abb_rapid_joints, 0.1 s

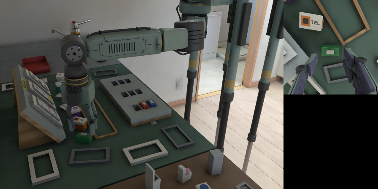R joints -57 99 95 65 -100 -90 -64, 809 268 63, 0 0 -100, -83 56 0, 55. Torso joints 616. Base. Camera 946 974 540, -38 -80 -47, -90 43 0
MoveAbsJ [-57.5,98.7,94.6,65.5,-99.9,-89.5,-63.8], vmax, fine, tool0;
g_MoveTo 54.9;
Set_torso [615.6];
Set_base [0.0,0.0,0.0];

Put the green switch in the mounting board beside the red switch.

MoveAbsJ [-57.4,97.7,94.8,65.8,-99.1,-88.8,-63.1], vmax, fine, tool0;
Set_base [0.1,0.0,0.0];
